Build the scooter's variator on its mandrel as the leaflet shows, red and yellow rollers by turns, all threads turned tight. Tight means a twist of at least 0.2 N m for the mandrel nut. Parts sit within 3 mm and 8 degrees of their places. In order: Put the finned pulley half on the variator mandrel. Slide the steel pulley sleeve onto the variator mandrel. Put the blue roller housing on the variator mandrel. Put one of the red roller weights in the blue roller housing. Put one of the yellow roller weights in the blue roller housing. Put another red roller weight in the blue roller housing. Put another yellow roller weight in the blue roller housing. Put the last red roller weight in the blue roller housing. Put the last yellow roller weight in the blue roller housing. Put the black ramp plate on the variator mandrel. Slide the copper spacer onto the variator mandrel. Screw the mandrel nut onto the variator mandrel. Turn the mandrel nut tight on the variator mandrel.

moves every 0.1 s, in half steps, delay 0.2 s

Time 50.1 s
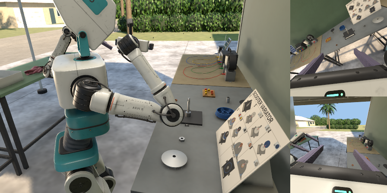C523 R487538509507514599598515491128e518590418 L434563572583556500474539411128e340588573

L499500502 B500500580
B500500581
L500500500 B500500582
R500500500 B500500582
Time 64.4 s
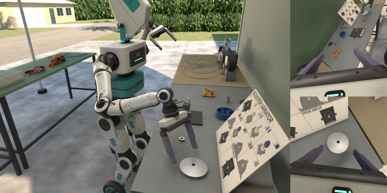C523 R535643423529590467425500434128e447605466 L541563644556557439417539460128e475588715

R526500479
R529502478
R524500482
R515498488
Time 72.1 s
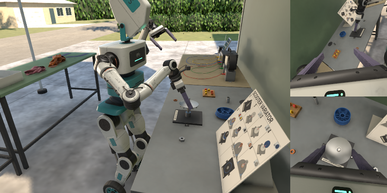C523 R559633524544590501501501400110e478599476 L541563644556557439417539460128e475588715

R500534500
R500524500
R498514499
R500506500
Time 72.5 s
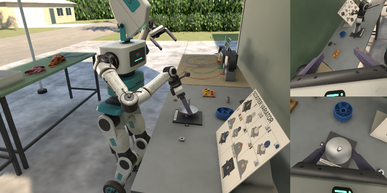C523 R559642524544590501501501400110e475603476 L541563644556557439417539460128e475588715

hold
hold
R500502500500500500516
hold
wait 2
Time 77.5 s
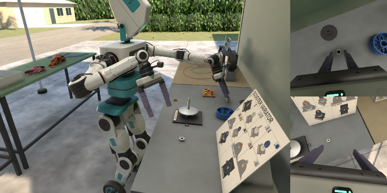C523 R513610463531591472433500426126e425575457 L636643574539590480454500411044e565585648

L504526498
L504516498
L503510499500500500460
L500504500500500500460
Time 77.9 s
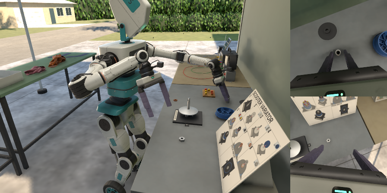C523 R513610463531591472433500426126e425575457 L637650573539590480454500411044e565588646

L500502500500500500460
hold
hold
L498498499500500500460
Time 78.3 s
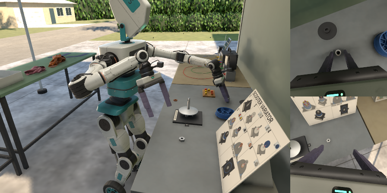C523 R513610463531591472433500426126e425575457 L637650573539590480454500411044e565588646

L498498499500500500477
hold
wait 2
L502500501
hold
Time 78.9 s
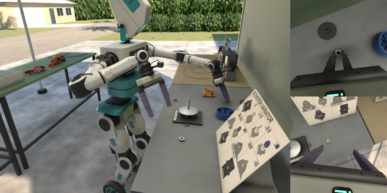C523 R513610463531591472433500426126e425575457 L637650573539590480454500411023e565588646

hold
hold
L498476499500504500500
L495448497500508500500
L482428488502510501500
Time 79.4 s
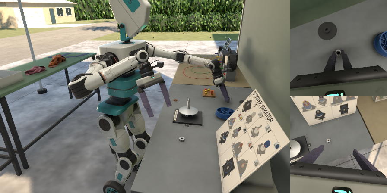C523 R513610463531591472433500426126e425575457 L637650573539590480454500411023e565588646

L462424477502512501500
L439434462502514501500
L421452452502516501500
L413464447501516503500
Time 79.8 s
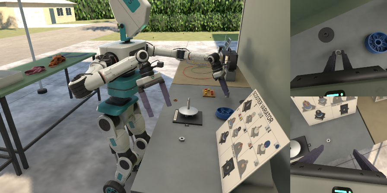C523 R513610463531591472433500426126e425575457 L633637570537590477448500415023e566583647

L409468445499516502500
L409468442499516502500
L409470445500516500500
L409470445502516501500
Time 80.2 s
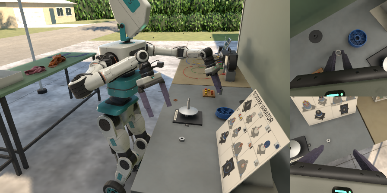C523 R513610463531591472433500426126e425575457 L615628559534590473438500422023e566581646

L409470445501514503500
L409468445499514502500
L409468445500516500500
L409470445500516500500
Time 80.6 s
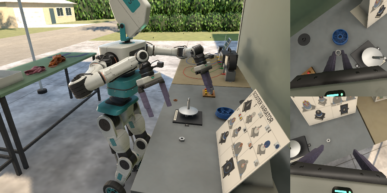C523 R513610463531591472433500426126e425575457 L595621547530591470429500429023e567578639

L411474446500516500500e494480451
L417482447497514501500
L423490454497512501500
L436500462500510500500
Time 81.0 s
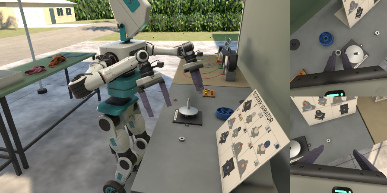C523 R513610463531591472433500426126e425575457 L575615535527590467422501438023e566575629

L449504468500510500500
L465506477
L477506487497504501500
L489504495
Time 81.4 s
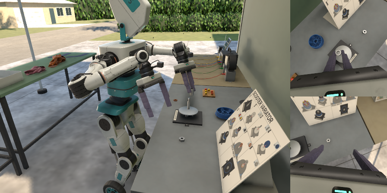C523 R513611463531591472433500426126e425574457 L561614526524590464417500445023e564574620

R500500500
hold
hold
hold
hold
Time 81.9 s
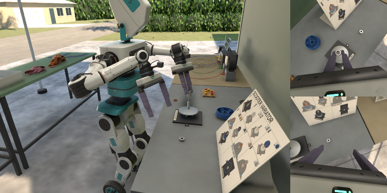C523 R513610463531591472433500426126e425574457 L558615524523590463416499446023e563575618

hold
L500506500
L500512500
L498516499
L500516500
L500518500
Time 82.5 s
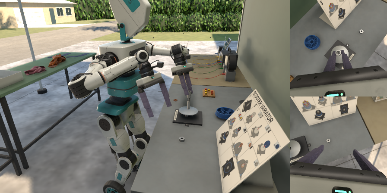C523 R513611463531591472433500426126e425574457 L558617524523590463416499446023e563575618

L500518500
L499518502
L499520502
L500530500
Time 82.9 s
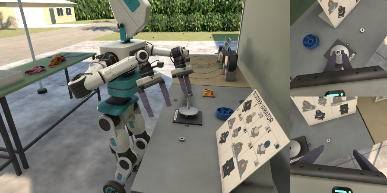C523 R513610463531591472433500426126e425574457 L558621524523590463416499446023e563577619

L500538500
L500542500
L500542500
L500536500
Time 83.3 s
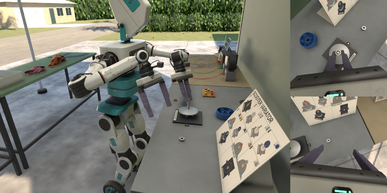C523 R513611463531591472433500426126e425574457 L558628524523590463416500446023e563581620

L500524500
L500514500
hold
L500502500
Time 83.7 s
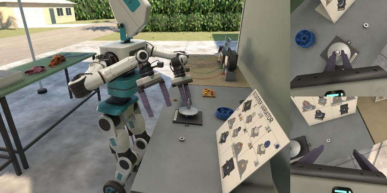C523 R513610463531591472433500426126e425574457 L558635524523590463416499446023e563585621

hold
hold
L500500500500500500515
hold
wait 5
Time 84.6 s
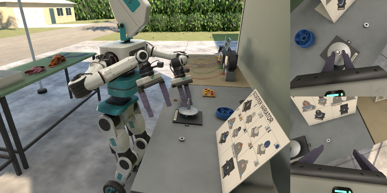C523 R513610463531591472433500426126e425574457 L558635524523590463416499446038e562585621

hold
L500476500
L502450501500498500500
L503430499500494500500
L512424501501490498540
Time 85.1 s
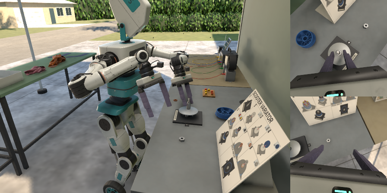C523 R513610463531591472433500426126e425574457 L558631524524590463416500446038e563584621

L545444504499488497540
L580472505498486499540
L599496506498486499540
L607510506498486499540
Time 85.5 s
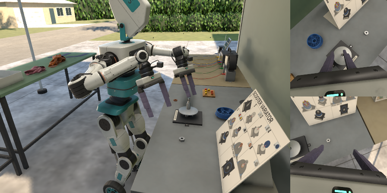C523 R512610463532591472433500426126e425574457 L565618524527589464420500440038e563577619

L609516505498486496540
L611516506498486496540
L608520507498486496500
L604526506497486498500
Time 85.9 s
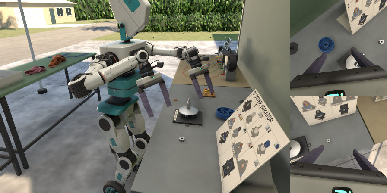C523 R513610463532591472433500426126e425574457 L588620526532589467427500431117e564576622

L587542503497490498500
L565556500498494496500
L538560497499496497500
L519554496
